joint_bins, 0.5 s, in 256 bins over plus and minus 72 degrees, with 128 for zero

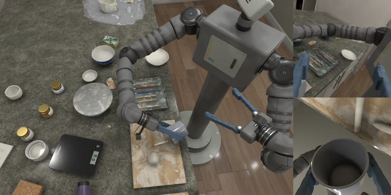R joints 68 27 -74 82 -72 86 27, 468 56 86, -47 78 -42, -40 -61 -68, 83. L joints 40 30 5 120 -96 118 -50, 364 143 325, -18 -95 -24, -97 13 20, 124. Camera 833 218 974, -38 -38 -84, -70 71 0

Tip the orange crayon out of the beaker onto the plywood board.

125 124 129 116 135 138 123 164 128 128 128 128 128 128 128 255
